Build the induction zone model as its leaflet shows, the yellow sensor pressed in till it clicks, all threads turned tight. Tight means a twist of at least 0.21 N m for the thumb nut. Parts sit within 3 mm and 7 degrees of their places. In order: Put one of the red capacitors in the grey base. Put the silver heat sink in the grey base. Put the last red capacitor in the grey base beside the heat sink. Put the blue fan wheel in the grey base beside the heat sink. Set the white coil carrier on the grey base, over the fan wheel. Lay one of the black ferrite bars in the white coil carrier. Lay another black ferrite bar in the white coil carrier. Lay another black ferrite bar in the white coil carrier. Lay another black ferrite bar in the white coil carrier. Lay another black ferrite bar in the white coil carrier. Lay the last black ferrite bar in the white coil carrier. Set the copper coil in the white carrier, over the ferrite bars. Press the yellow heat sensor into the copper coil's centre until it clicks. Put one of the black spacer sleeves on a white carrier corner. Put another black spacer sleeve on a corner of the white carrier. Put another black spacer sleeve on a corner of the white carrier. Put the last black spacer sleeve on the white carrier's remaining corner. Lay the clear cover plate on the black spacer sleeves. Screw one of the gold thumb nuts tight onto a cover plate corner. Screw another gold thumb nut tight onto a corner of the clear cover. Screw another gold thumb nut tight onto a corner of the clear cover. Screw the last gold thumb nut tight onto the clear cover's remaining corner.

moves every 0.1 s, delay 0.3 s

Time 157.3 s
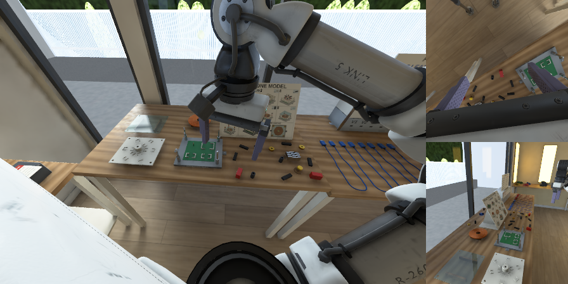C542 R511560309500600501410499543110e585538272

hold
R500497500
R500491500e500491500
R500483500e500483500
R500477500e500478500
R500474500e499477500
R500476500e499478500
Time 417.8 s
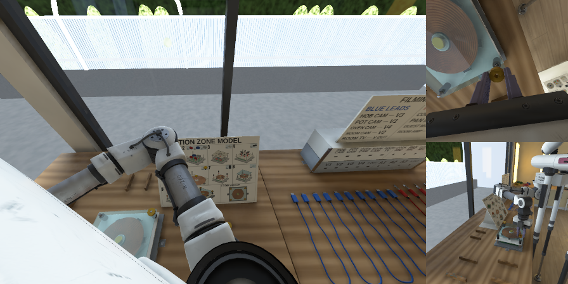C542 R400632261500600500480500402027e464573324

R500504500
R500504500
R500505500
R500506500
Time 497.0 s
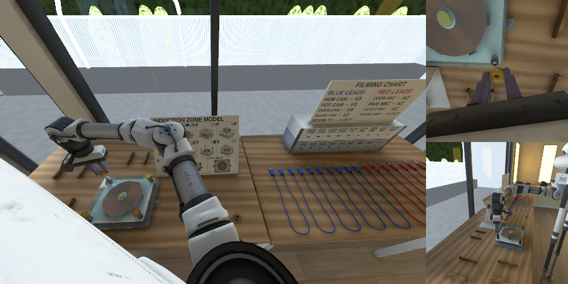C542 R382630340500600500405500468025e471571327

R502505497
R502505497
R501505498
R501504499
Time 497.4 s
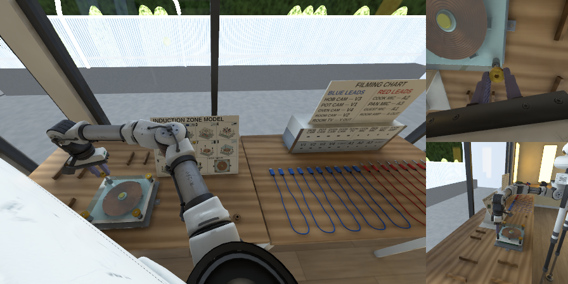C542 R383632339500600500405500469025e472572328

R500504500
R500505501
R500505500
R500505500
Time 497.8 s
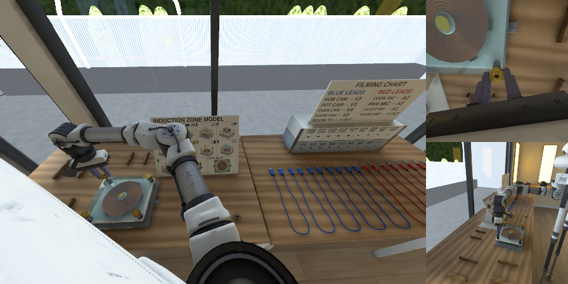C542 R383634338500600500405500469025e473573328

R500505500
R500505500
R500500500
hold
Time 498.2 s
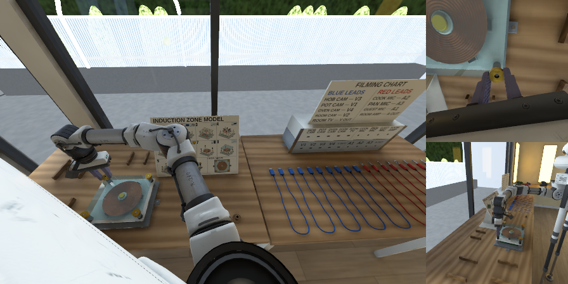C542 R383636339500600500405500469025e472574328

hold
hold
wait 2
R500500500500523500506
R500500500500546500500
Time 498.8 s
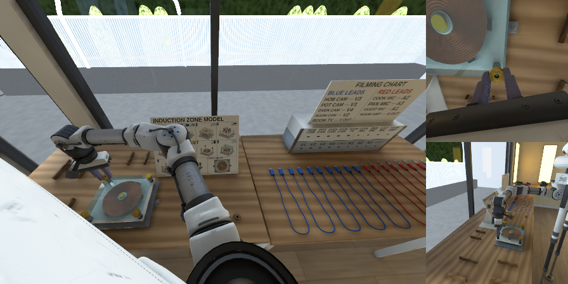C542 R383636338500600500405500468025e472574328

R500500500500556500500
R500500500500556500500
R500500500500556500500
R500500500500556500500
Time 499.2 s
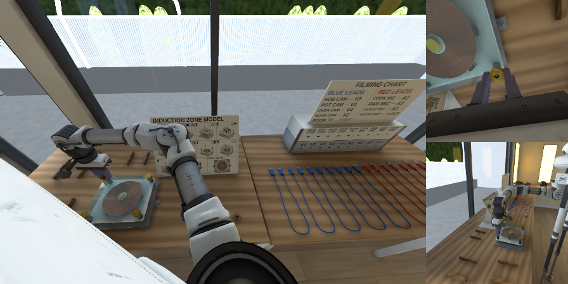C542 R383636338500600500402500522025e473573328

R500500500500557500500
R500500501500557500500
R500500501500557500500
R499500501500556500500
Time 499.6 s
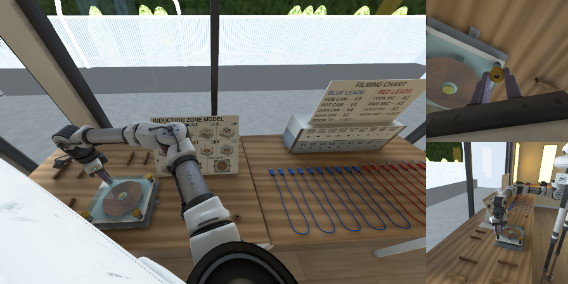C542 R384636338500600499450500587025e473572328

R499500501500556500500
R499500501500557500500
R499500501500557500500
R500500501501557500500
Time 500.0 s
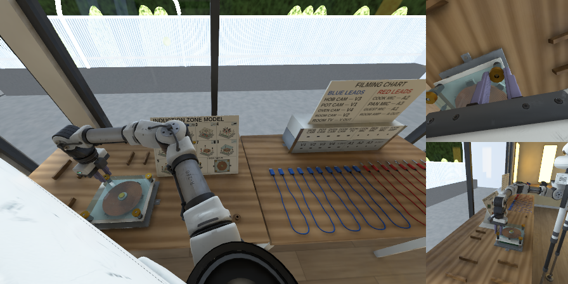C542 R384636338499600500531501595025e473570328

R500500501501556499500
R500500502500556499500
R500500502500557500500
R500500502501557500500
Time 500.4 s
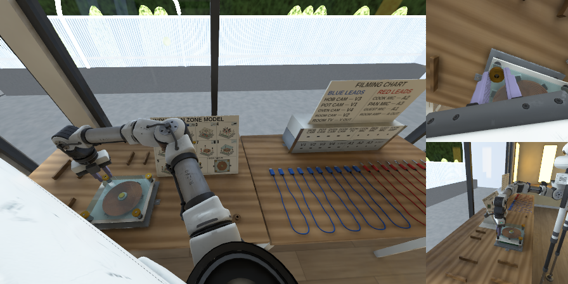C542 R384636338499600500591501541025e473568327

R500500502501557499500
R500500502501557499500
R500500502501557499500
R501500502501552500500
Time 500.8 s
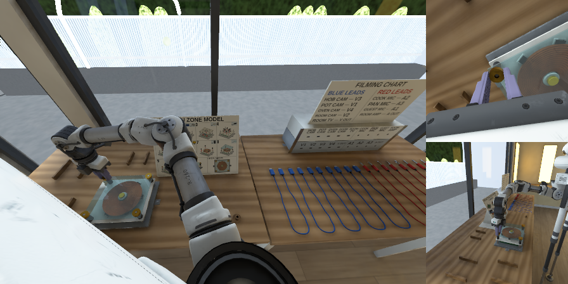C542 R383636338500600500587500450025e472565327

R501500502500533500500
R501500502500513499500
hold
hold
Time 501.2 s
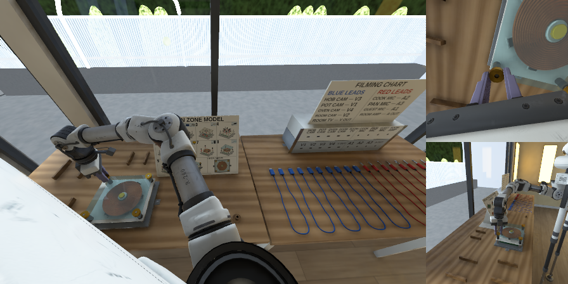C542 R383636338500600500544500410025e471563326

R501500501500499500512
hold
hold
hold
hold
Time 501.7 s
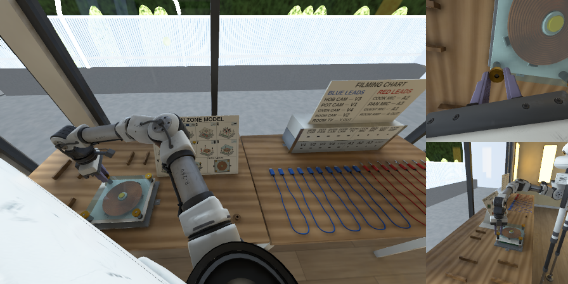C542 R383636338500600500542500409025e471563326

hold
R500500500500496500500
R500500500500476500500
R501499501500454500500
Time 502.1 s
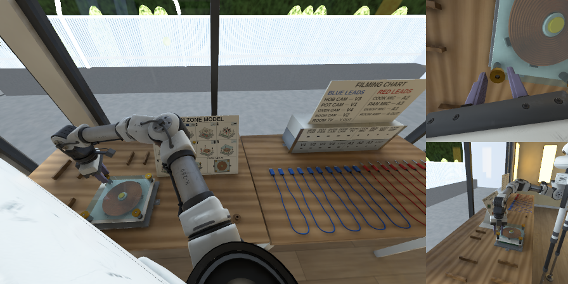C542 R383636338500600500542500409037e471563326

R500499500500443500500
R500500500500441500500
R500500500500441500500
R500500500499441500500
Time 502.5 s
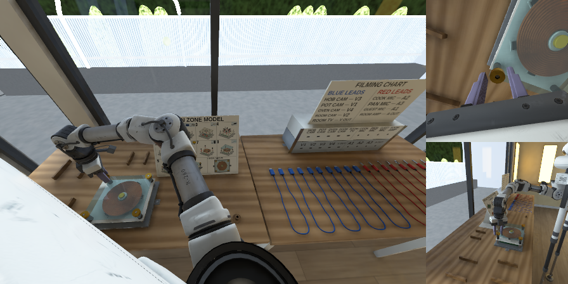C542 R384636339500600500578500437037e472565326

R500500500500441500500
R500500500500441500500
R500500500500441500500
R500500500500442500500
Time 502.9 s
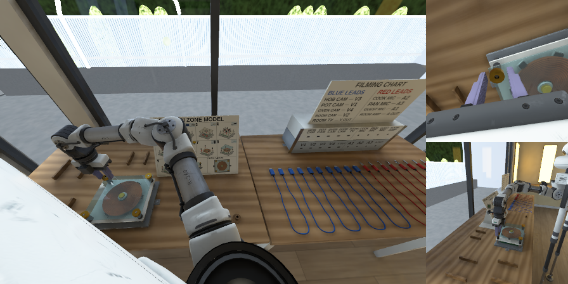C542 R383636338500600500598500519037e472568327

R500500500500442500500
R500500500500441500500
R500500500500441500500
R500500500499441500500
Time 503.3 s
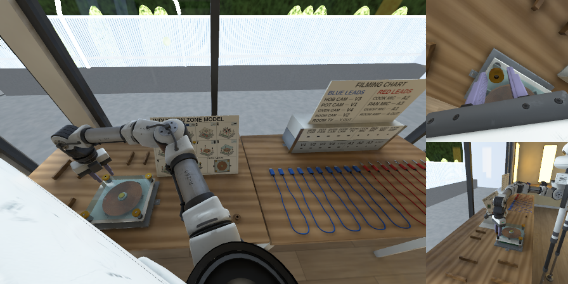C542 R384636338500600500539500592037e472570327

R500500500499441500500
R500500500500441500500
R500500500500441500500
R500500500500441500500
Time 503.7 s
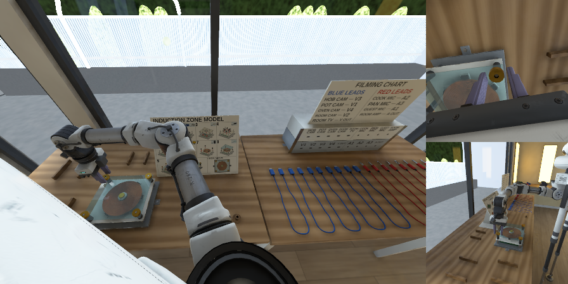C542 R384636338500600500464500593037e473572328

R500500500500441500500
R500500500500441500500
R500500500500441500500
R500500500500441500500
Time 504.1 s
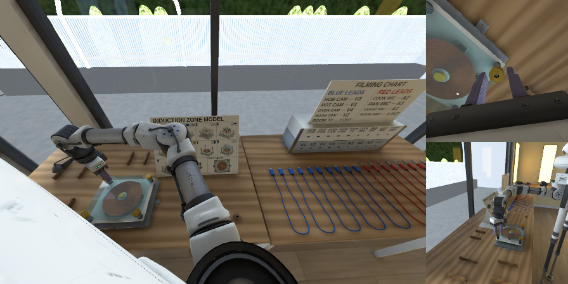C542 R384636338500600500405500533037e473573328

R500500500500441500500
R500500500499445500485
R500500500500466499500
R500500500500487500500
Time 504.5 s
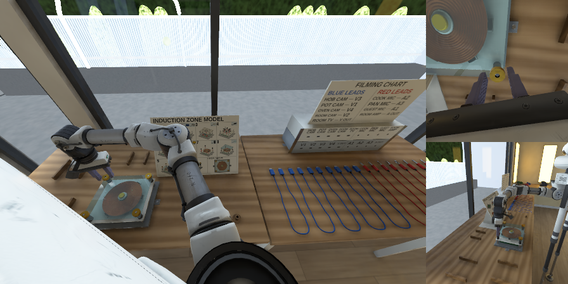C542 R384636338500600500414500448037e473574328

R500500500500498500500
hold
hold
R501500501500504500493
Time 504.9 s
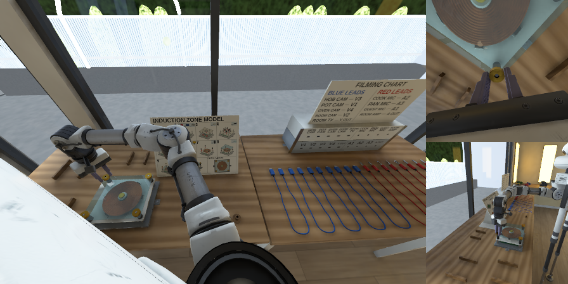C542 R384636338500600500443500418027e473575328

R501500501500525500504
R501500501500547499500
R501500501500557499500
R501500501501559500500
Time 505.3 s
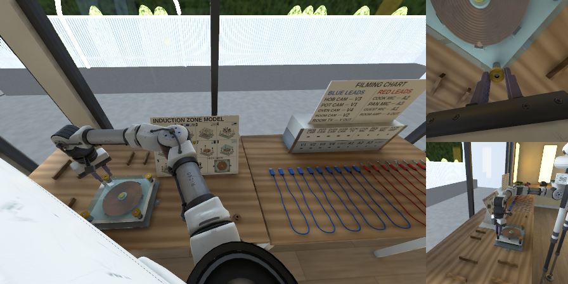C542 R383636338500600500432500427027e473574328

R501500501501560500500
R500500501500560500500
R500500501500559500500
R500500501500559499500
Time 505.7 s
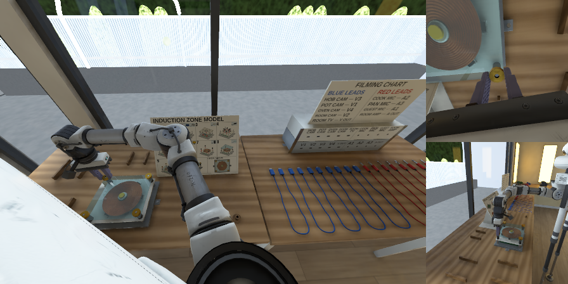C542 R384636338500600500400500504027e473573328

R500500501500560499500
R500500501501560500500
R500500501501559500500
R500500501501559500500
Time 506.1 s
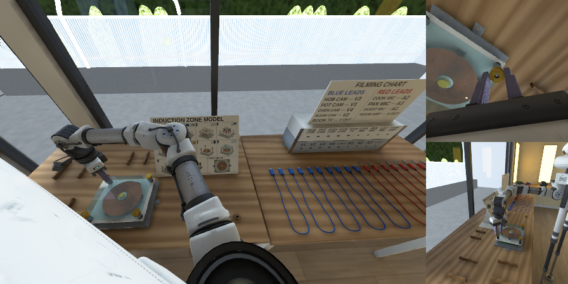C542 R384636338500600500438500579027e472572328

R500500501501559500500
R500500501501559500500
R500500501501559500500
R500500502501559499500
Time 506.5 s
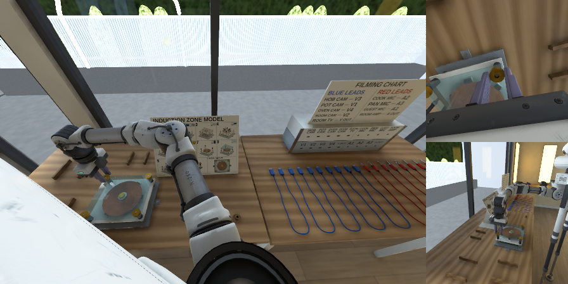C542 R384636338500600500521500598027e473570328

R500500502501559499500
R500501502501560500500
R500501502501560500500
R500501502501559499500
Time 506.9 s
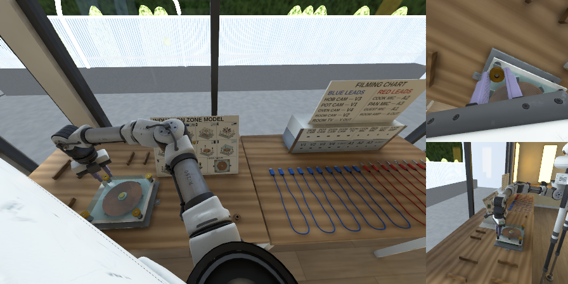C542 R384636338500600499588500547027e472568327

R500501502501559499500
R501500502501559500500
R501500502501559500500
R501500502500555500500
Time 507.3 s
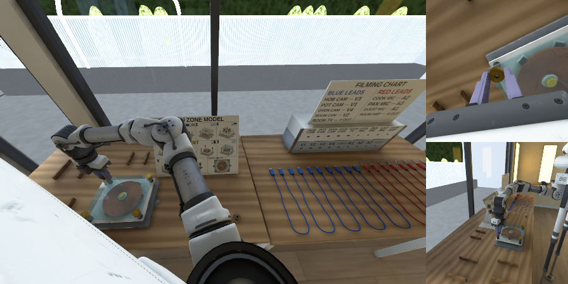C542 R383636338500600500593500462027e472566327

R501500502500535500500
hold
R501500502501502499500
hold
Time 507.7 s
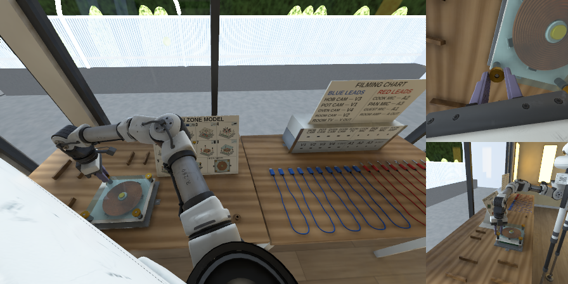C542 R383636338499600500544500410027e472564326

hold
R500500500500500500500
hold
hold
hold
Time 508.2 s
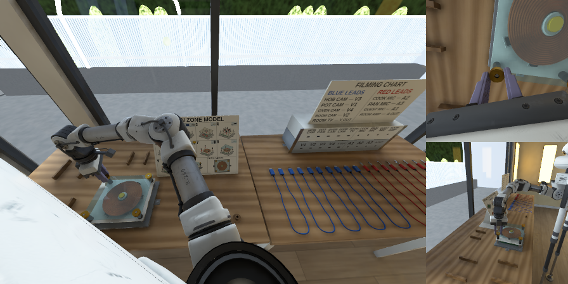C542 R383636338500600500542500409027e472563326

R500500500500499500510
hold
R500500500500500500500
hold
R500500500500498500500
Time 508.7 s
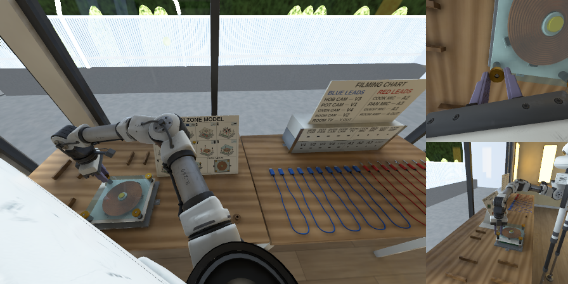C542 R383636338500600500542500409027e471563326

R501500501500480500500
R501500501500457500500
R500501501500444500500
R500501501500442500500
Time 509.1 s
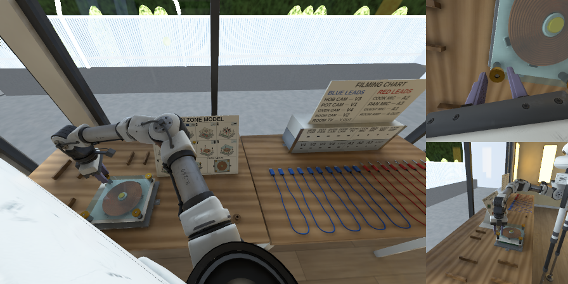C542 R383636338500600500552500415037e472564326

R500500500500441500500
R500500500500441500500
R500500500500441500500
R500500500500441500500
